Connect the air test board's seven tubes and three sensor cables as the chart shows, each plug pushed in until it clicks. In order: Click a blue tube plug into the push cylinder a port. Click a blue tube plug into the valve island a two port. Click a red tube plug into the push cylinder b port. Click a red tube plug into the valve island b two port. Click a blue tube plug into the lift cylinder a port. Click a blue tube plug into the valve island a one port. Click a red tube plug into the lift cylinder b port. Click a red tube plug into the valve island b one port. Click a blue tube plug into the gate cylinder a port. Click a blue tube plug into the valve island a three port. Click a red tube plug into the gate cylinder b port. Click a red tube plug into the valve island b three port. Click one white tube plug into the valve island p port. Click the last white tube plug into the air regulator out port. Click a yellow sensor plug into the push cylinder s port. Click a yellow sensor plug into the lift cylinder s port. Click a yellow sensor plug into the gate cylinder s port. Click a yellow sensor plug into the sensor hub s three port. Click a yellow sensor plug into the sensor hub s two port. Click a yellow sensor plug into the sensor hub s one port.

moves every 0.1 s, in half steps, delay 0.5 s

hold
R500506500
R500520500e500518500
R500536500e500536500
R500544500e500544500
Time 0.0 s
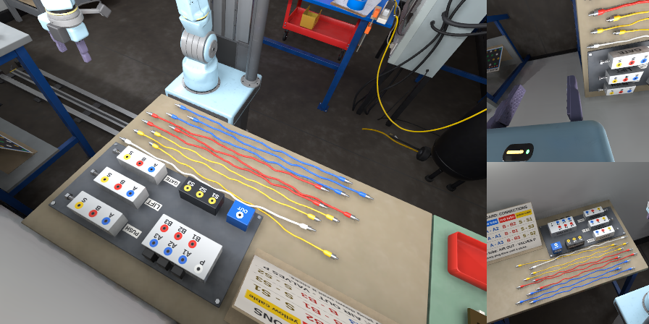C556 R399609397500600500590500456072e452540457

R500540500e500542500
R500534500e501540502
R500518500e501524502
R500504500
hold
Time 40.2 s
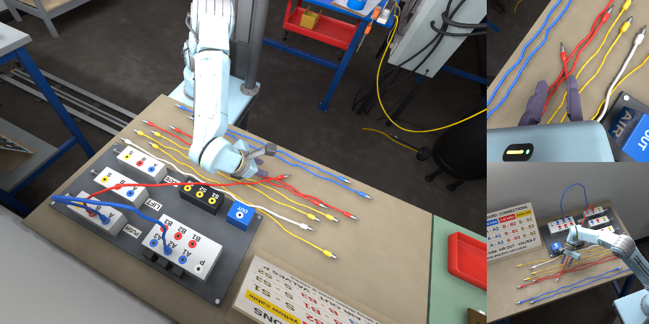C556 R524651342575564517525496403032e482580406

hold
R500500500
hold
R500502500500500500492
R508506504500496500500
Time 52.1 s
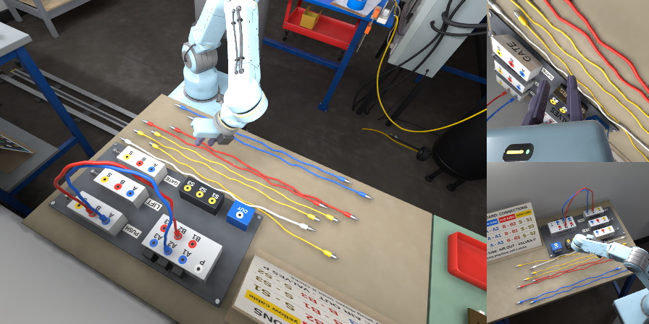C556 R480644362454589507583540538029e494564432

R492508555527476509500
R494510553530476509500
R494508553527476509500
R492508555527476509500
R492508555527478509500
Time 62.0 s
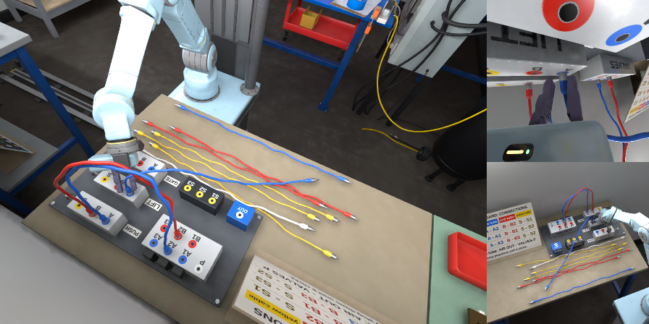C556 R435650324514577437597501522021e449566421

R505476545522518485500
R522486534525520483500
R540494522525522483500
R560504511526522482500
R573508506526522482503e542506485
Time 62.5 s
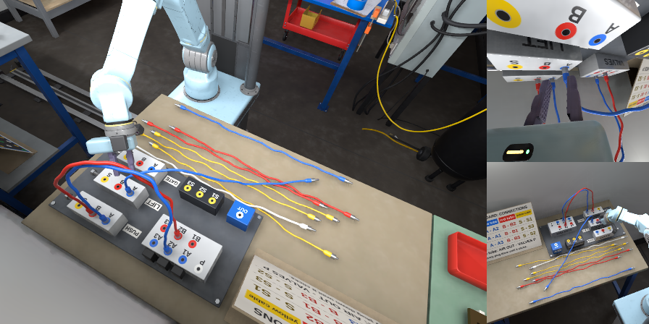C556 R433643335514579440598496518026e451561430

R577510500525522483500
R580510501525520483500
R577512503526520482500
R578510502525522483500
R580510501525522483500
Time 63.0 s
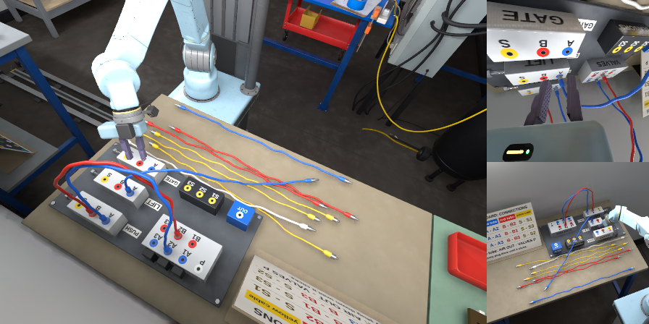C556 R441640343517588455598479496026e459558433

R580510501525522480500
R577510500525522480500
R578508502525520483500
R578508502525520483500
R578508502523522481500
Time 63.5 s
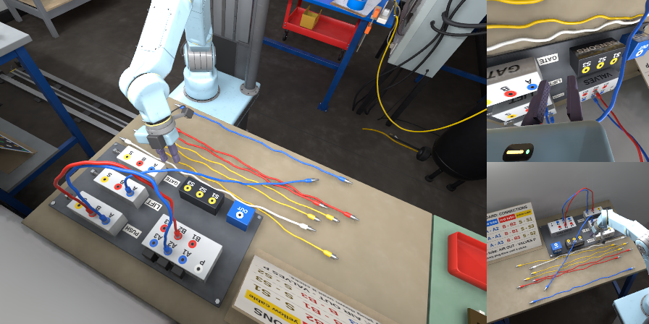C556 R463643343525593473589467470029e469561429

R578508502523522481500
R578508502523520481503
R580508501525520480500e531520478
R580506501526522482500
R580506501525522483500
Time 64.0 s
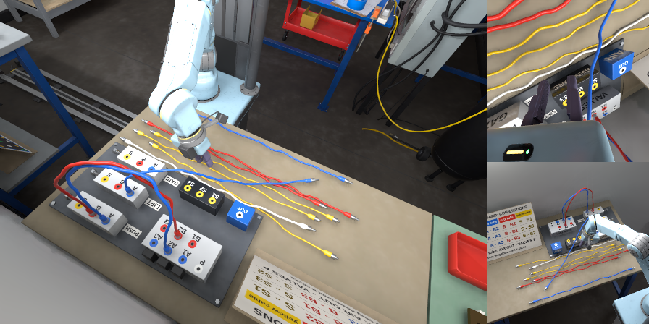C556 R485645343537592488574463444029e476565423

R578506499523522481500
R580508501525522480500
R580508501523520481500
R578506499525522483500
R578506499526522482500
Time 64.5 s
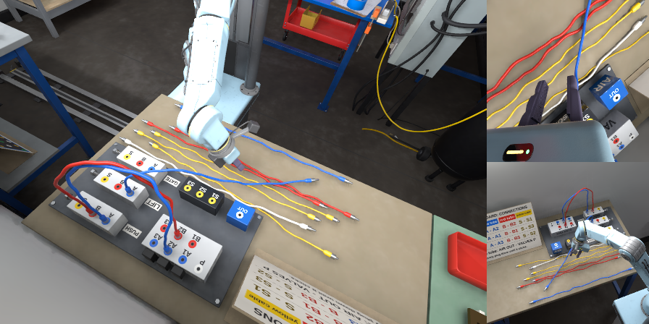C556 R507647343552586500553468422032e484570418

R578506499523522481500
R577508497522520483500
R568510499519518485500
R557516501516516488500
R544518501511510491500e525520493
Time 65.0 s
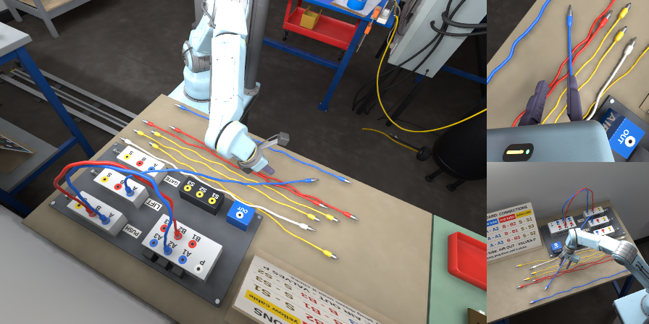C556 R529649343566575506530481406032e491575413

R530520499506506495500e521518494
R518518501
R508510501
R503506500
hold
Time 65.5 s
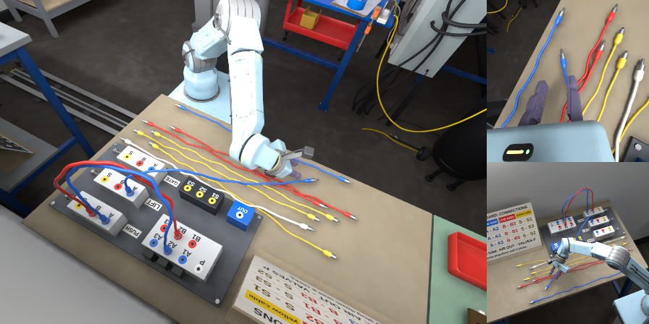C556 R548652342578562506510497401032e498581410

hold
hold
R507506502502498499492
R517516505502496499488
R525526506500492500500
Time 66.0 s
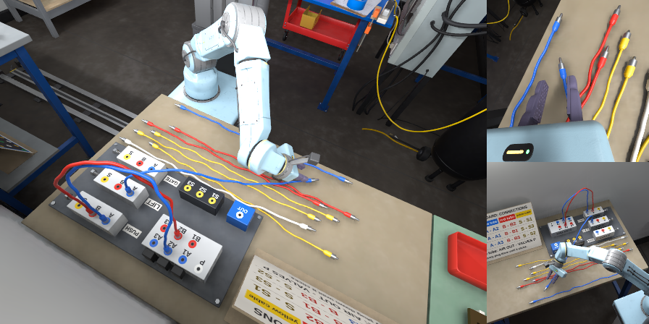C556 R553656342579560506507500400032e501584409

R532530508499492498500
R528532506499494498500
R518528503500496500500
R510522503
R504514502
R501506502
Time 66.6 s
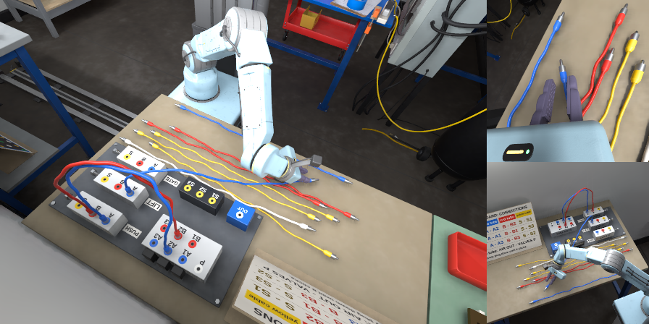C556 R557659343579560509511500401020e503587407

hold
R500506500500500500487
hold
hold
R502506499
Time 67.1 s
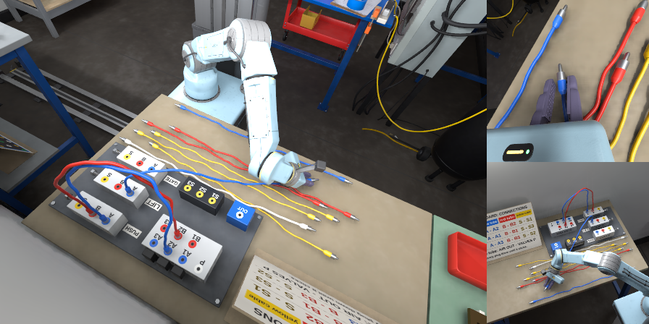C556 R561665344579560511514500401020e505591405

hold
hold
hold
hold
R500500497
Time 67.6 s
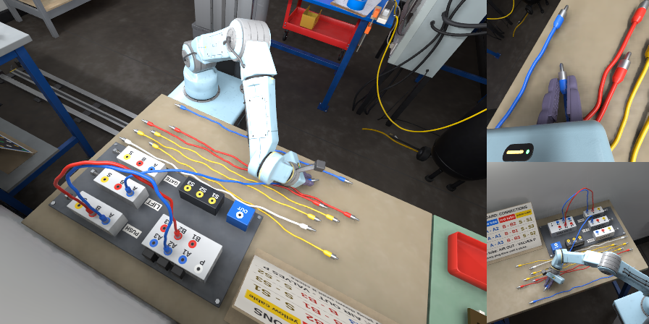C556 R561665344580559512514500401012e505591405

R499490498498500504500
R493474498496498508500
R488458494493496511500
R476450489490494516500
R465448482487490523500
R453448473486488527500
R444456465484488528500
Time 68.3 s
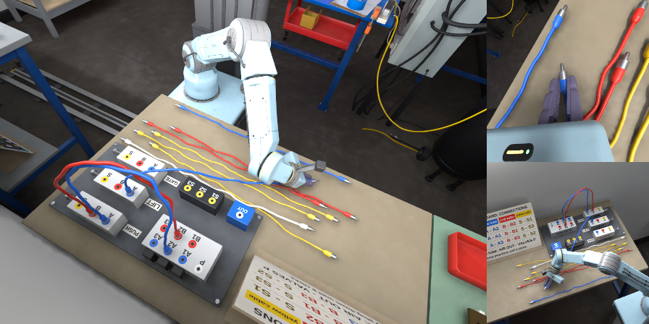C556 R561665344579560511514500401012e505590406

R438464460482488529500
R435470457482488529500
R435474457482488529500
R437474456484488531500
R435474457484488531500e499516486
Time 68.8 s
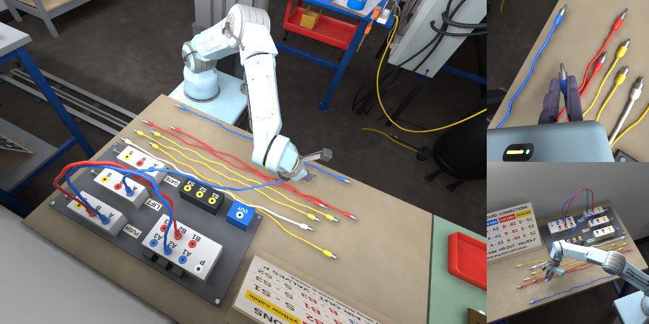C556 R554653341568572510521494402012e503585410

R435480457482488529500e499516486
R435482457482488529500e495516484
R434482455482488529500e493516482
R434484455482486529500
R435488454482486529500
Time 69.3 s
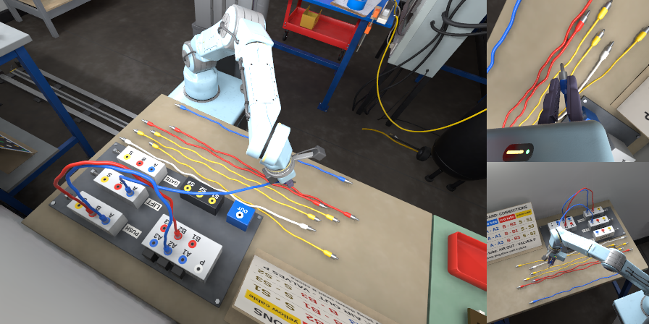C556 R535643329542591503537487408012e500586407

R435490454482488529500
R437490456482488529500
R435492457482488529500
R434496455481488531500
R435498454481488531500
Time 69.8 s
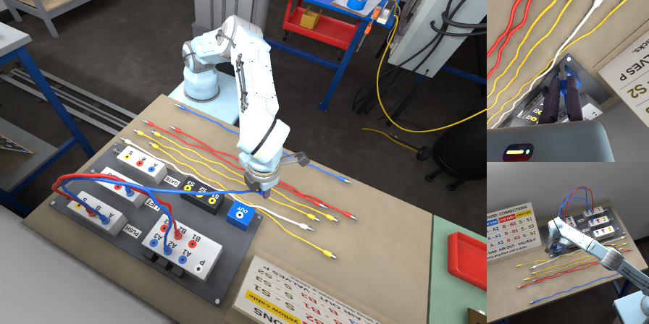C556 R517637317515599492552485416012e499591402

R437498456482488529500
R436504451484488528500
R438510447484490525500
R444516445485492522500
R450520447486492521500
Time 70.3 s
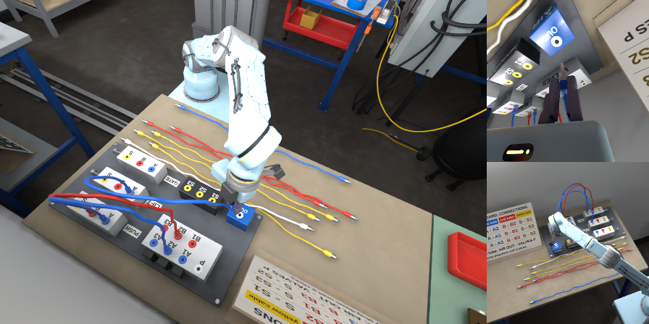C556 R498635305489596476565489425012e497595398

R462520456490494516500
R474520467492496509500
R484516480
R494512489498498501500
R500508497
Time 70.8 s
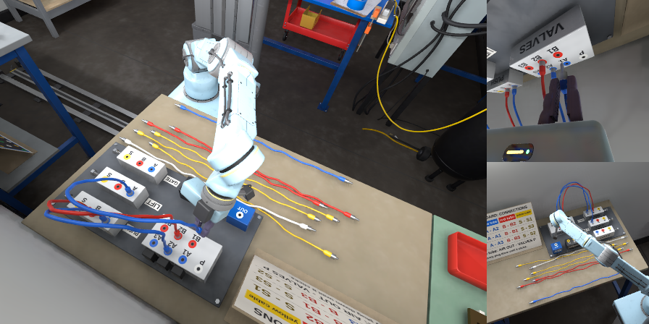C556 R481637291469586460575497434012e493601393

hold
hold
hold
R496504495
R491508489
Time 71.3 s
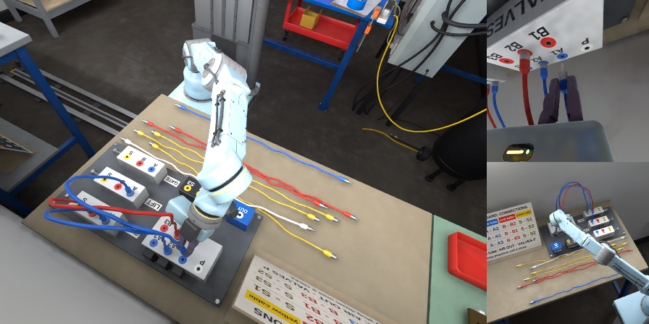C556 R474641283463581454577500437012e490608388

R491512489
R495514494
R500514497
R500514500
R500516500
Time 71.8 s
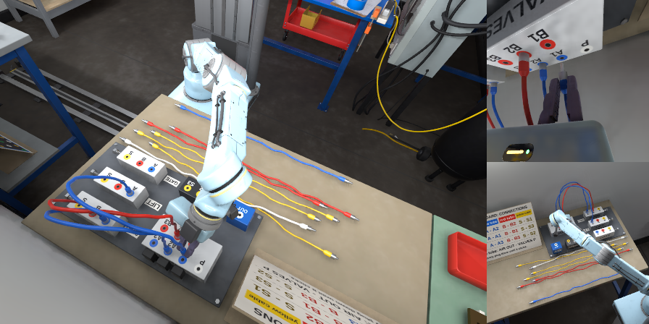C556 R474642283463581454578500437012e490608388

R500518500
R500522500
R500526500
R500526500
R500530500
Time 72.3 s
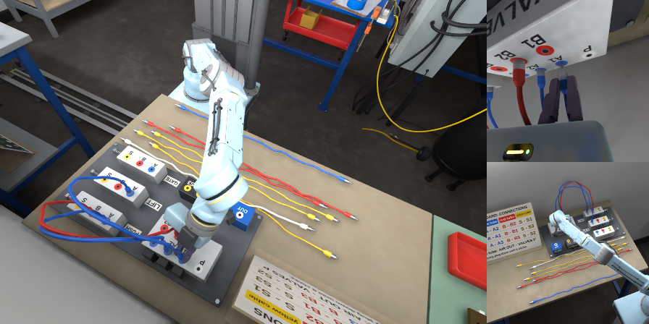C556 R473646282463581454578500437012e489611386

hold
hold
hold
hold
hold
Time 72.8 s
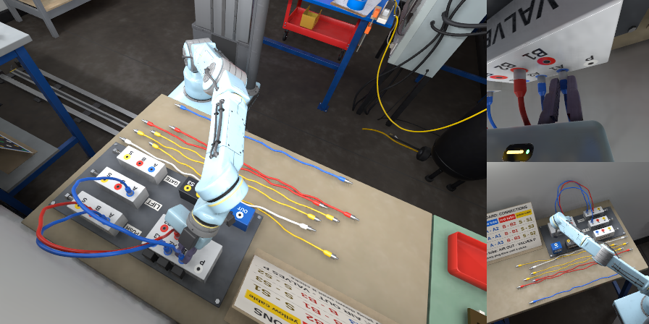C556 R473649282462580453578500437012e491610387

hold
hold
R500512500502500499514
R498502501500500500509
R498500501
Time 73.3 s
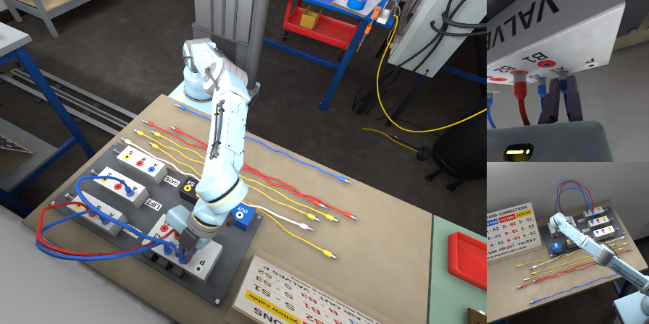C556 R473649282462580453578500437012e491610387

hold
hold
hold
R502496503
R506494508500500500503
R515486516
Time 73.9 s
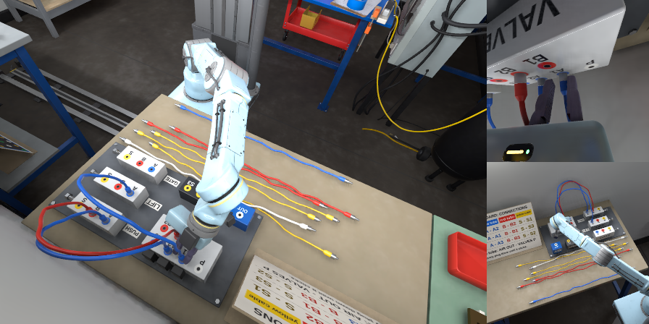C556 R473649282462579452578500437021e492610388

R524480527503498500500
R530474538507496502500
R535470544512492503500
R535470551517486505500
R534472555522482505503
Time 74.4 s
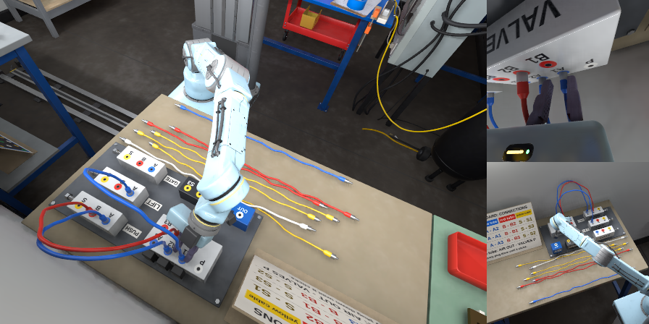C556 R474648283462580452578499437024e492609388

R535474564523482507503
R534480572525482506500
R529486579525480506500e520452551
R517494579525480506500
R501502576525480506500
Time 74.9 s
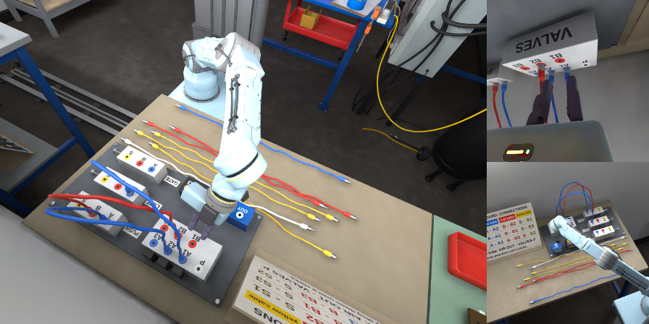C556 R483641295464583458583508445024e498598397

R482506568528480506500
R470510559529478508500
R466512557529478508500
R464512557529478508500
R462512555529478508503
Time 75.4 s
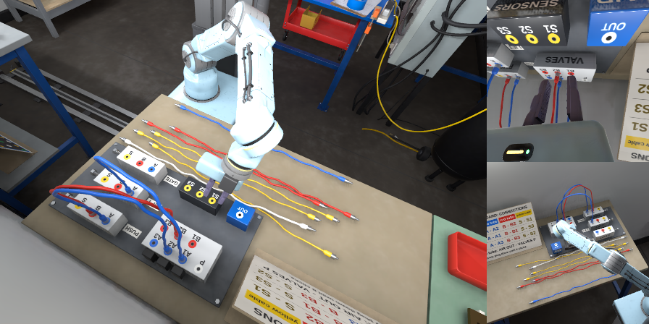C556 R490637315466590471591523465027e503585409

R462512555529478508500
R461510557528478506500
R461510557528478506500
R462510555529478508500
R464512554529478508500
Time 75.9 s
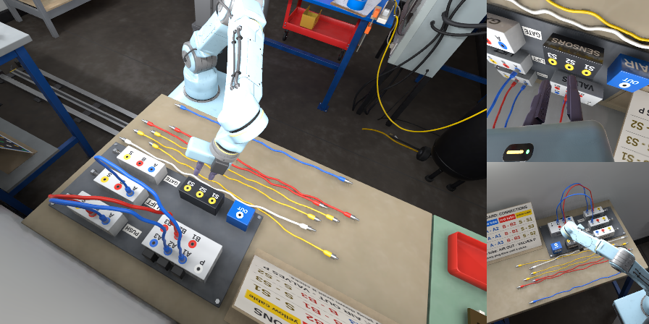C556 R482640332464593489593535492027e499576417

R462510555529478508500
R461510557529478508500
R461510557529476508500
R462510555528478506500e497490515
R464508554526478507500
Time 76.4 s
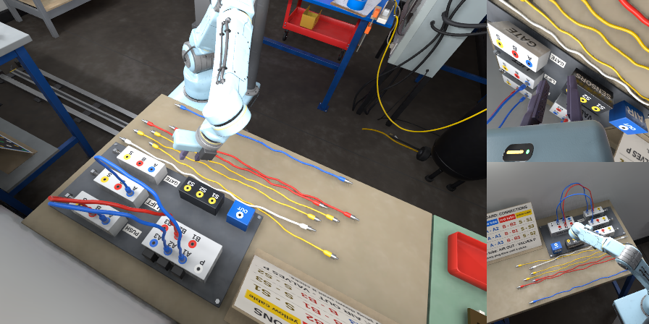C556 R471643347459591506589538523030e494570421

R462508555527478509500
R460508555529478508503
R461510554529478508503
R462510555529476508500
R462508555529476508500
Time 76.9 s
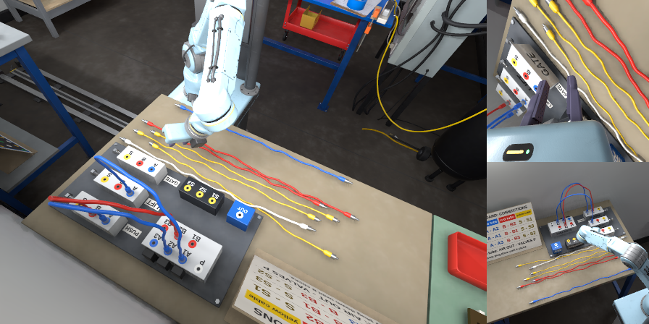C556 R461646363451585520579533551030e491567426

R461508554528478506500
R460510552528478506500
R463510550526480507500
R465514546523482507500
R469516538519484505500
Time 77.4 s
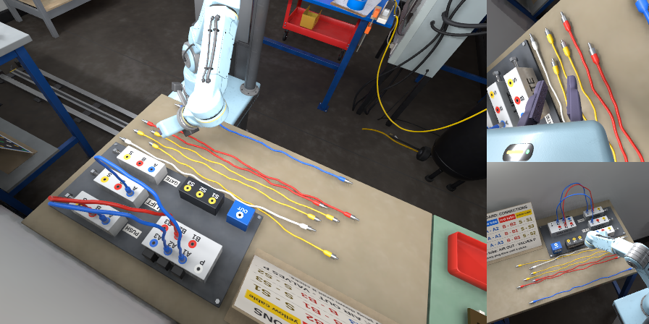C556 R450648379440574530563521575033e489564429

R476518527512490503500
R482520517507494502500
R488518507
R494512505
R497506502
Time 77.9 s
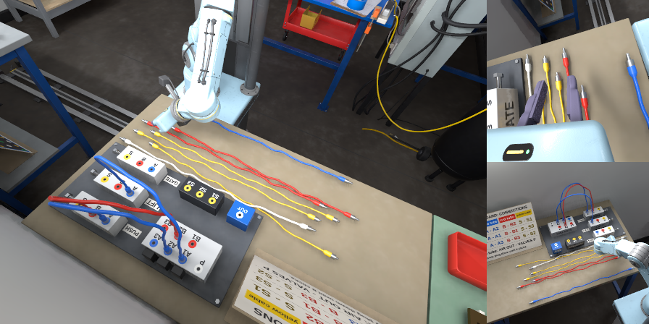C556 R440651392430563534547504588033e487562432

hold
hold
R491506502500500500491
R482514504500502500487
R472522507
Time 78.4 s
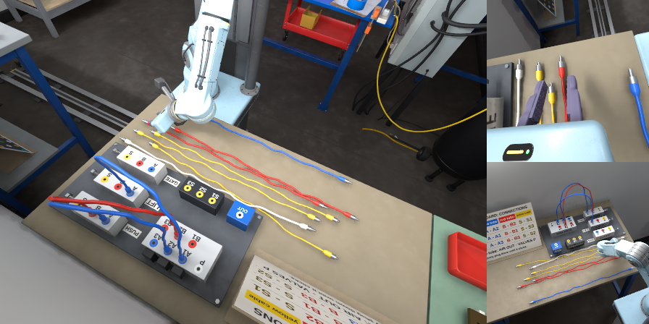C556 R436656396428560534543500590033e487563430

R466528509
R471530508e503514478
R479530506
R490522503
R496514501
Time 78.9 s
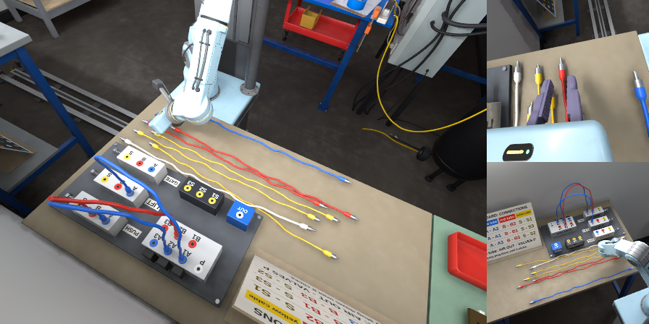C556 R434658397428560535544500590020e486564429

R498506501
hold
R500504500499500498500
R500504500499500498490
R500504500500500500487
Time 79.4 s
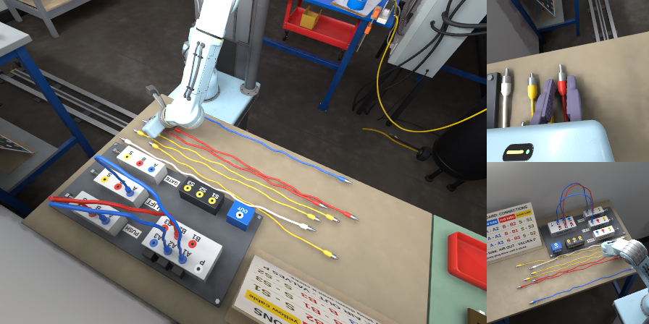C556 R428665398428560535544500590020e486567422

hold
hold
hold
hold
hold
hold
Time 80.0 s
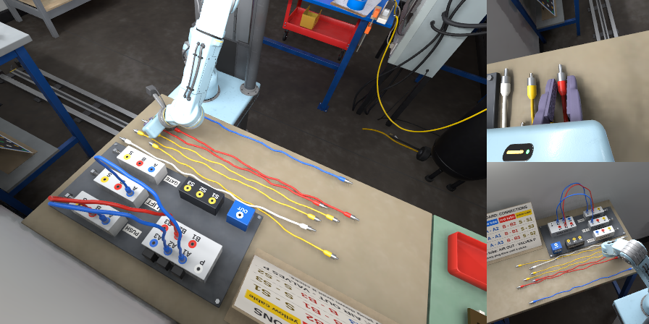C556 R428665398428560535544500590013e486568422

R500498500499500498500
R502488499498500497500
R505472496495502494500
R508460494491506492500
R506454488484510487500
R504454479479512483500
R501466469478514482500
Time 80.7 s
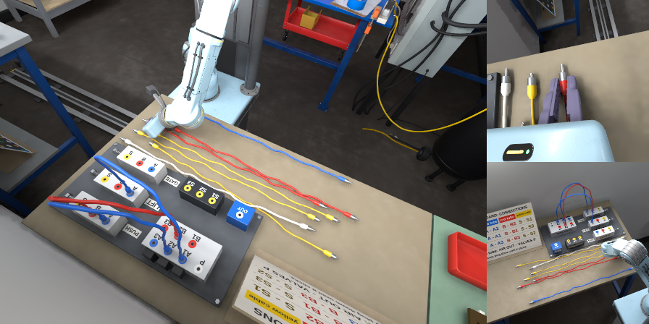C556 R428665398428560535544501590012e486568422

R499476460474514480500
R496482457473514478500
R494484457473514478500
R494486454473514478500
R494486454474514477500
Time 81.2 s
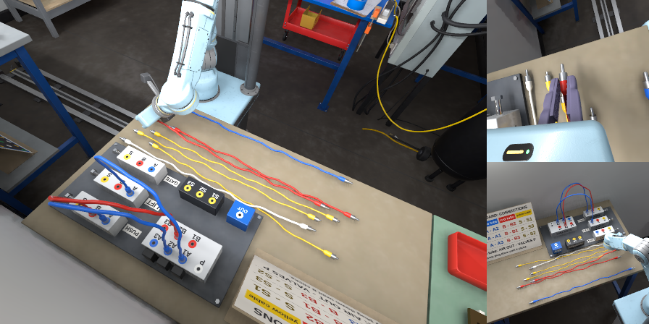C556 R429654394439573530551508586012e479560434

R494486454474514477500
R492486455474514480500
R495484455474516480500
R495484455473516478500
R494484454473514478500
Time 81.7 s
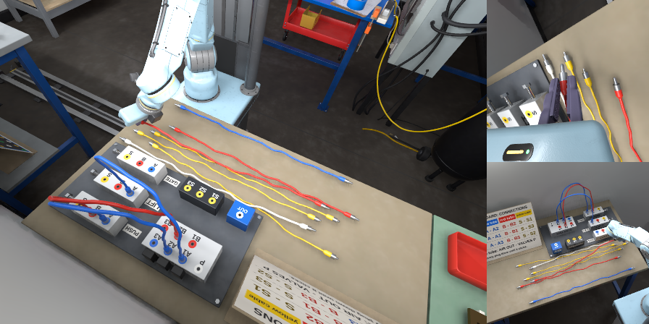C556 R428649382458589517565516574012e472557437

R494484454473514478500
R493484452473514478500
R494482454473514478500
R494482454473514478500
R494482454473514478500
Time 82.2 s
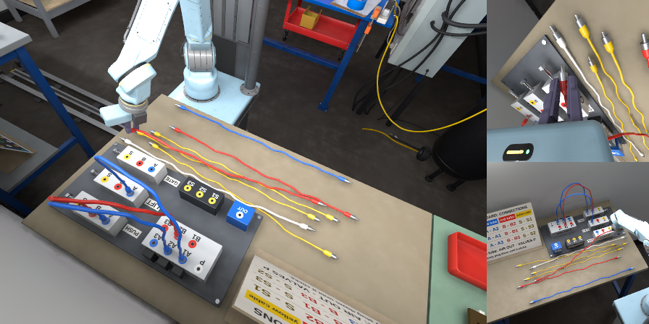C556 R426645370478598497578519559012e466557437

R494484454474514477500
R493482452474516477500
R497488448474514480500
R502496445475514481500e485510478
R504506438478512482500e488516469
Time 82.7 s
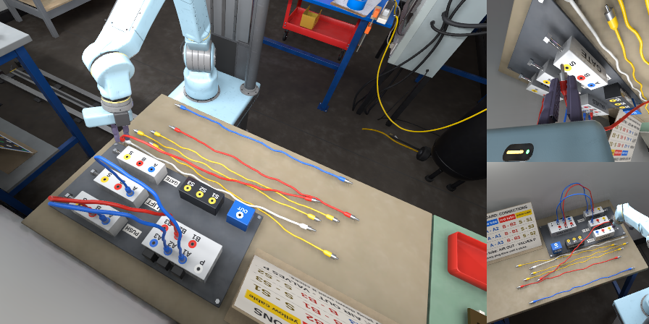C556 R424640357496596474589516543012e460557437

R509514437482510484500
R509518444484508487500
R509520457488506492500
R506516475493504495500
R506512488
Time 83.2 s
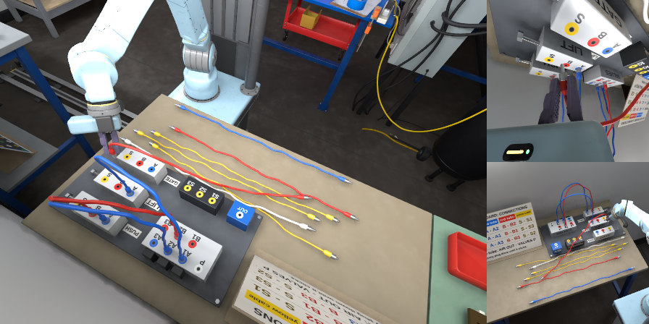C556 R423637342508587451596507528012e454559434

R502508499
hold
R500502500
hold
hold
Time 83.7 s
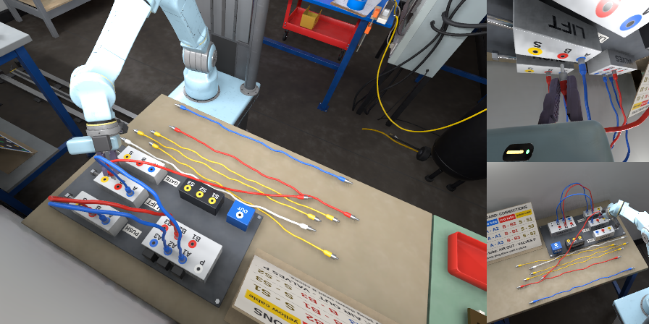C556 R425641330513580442598501522012e451563426

hold
hold
R502504493496500498500
R504506489495500497500
R503510490496500498500
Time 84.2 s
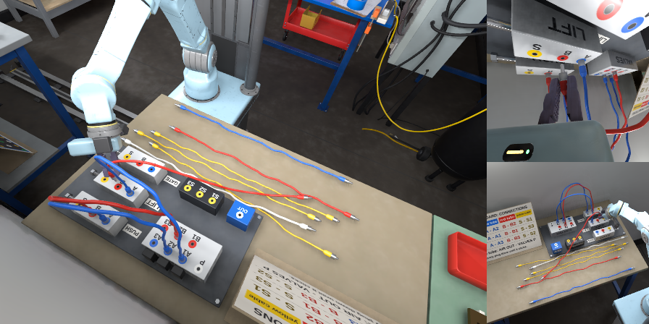C556 R425642330513580442598501522012e451564425

R502510493
R502512496
R500512500
R498516501
R498518501
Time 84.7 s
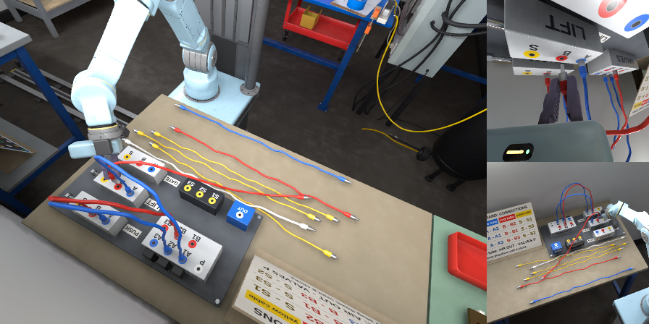C556 R426643329514579440598500522012e450564424

R500522500
R500524500
R500522500
R500524500502500499500
hold
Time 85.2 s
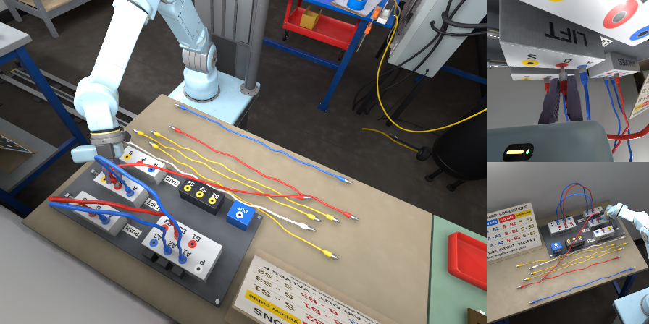C556 R426647328514578439598500522012e449566423

R500516500
hold
hold
R501508502503500500514
R501502502500500500509
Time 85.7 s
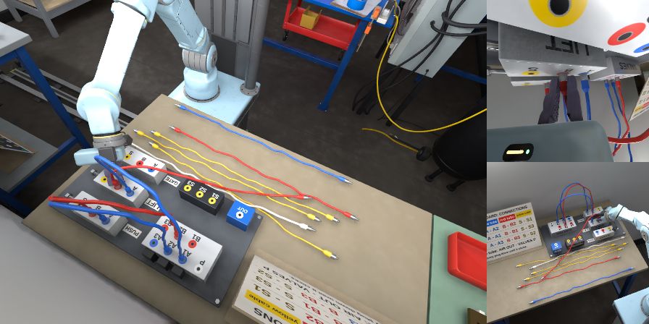C556 R426650328514577438598500522012e447566422

R500496500
hold
R501496504
R500492510500500500503
R497486522
R495482535502502499504
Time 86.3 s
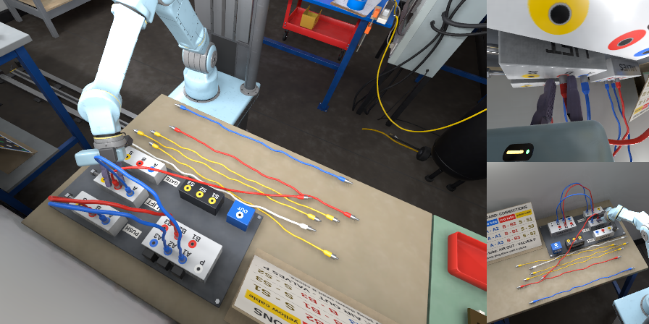C556 R426651328514577438598500522019e446566422

R490474549506506495500
R488470553511510491500
R493470549514514486500
R501476543518518483500
R517486528519522482500
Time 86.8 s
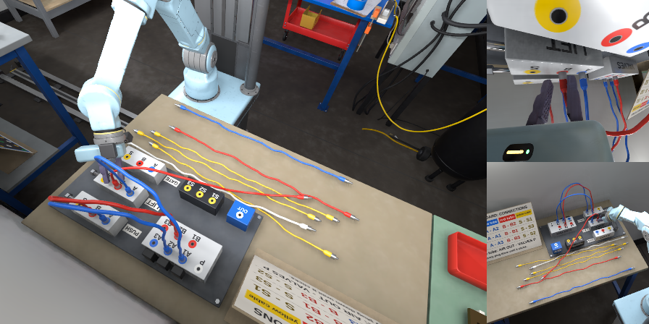C556 R426648331514577438598500522024e447565425

R535492515522524480500
R554500503522524480500
R566506496522522480500
R573510493522522480500
R572510491522522480503
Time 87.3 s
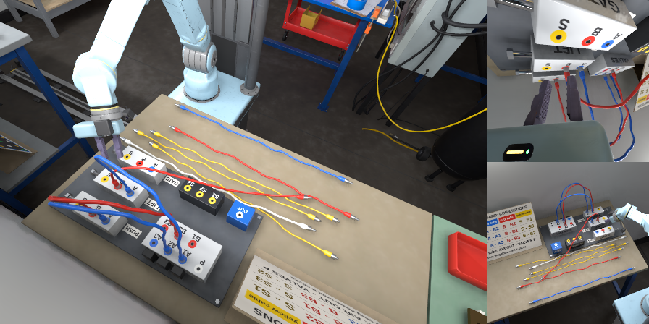C556 R424641343515581443599491512026e451559435

R572510491522522480500e535510477
R574510490522524480500
R575508491522524480500
R572508491522524480500
R572508491519522479500
